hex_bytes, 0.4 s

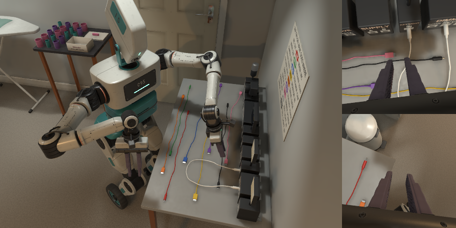R -175 988 704, 0 96 -29, -100 0 -1, 31. L 231 1043 859, 29 95 -6, -17 -1 -98, 25. Base. Camera 1159, -1 68 74, 100 2 0

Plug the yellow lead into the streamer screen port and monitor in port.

800800800800800800C294E65D65A283F7FF74FC6B800800800
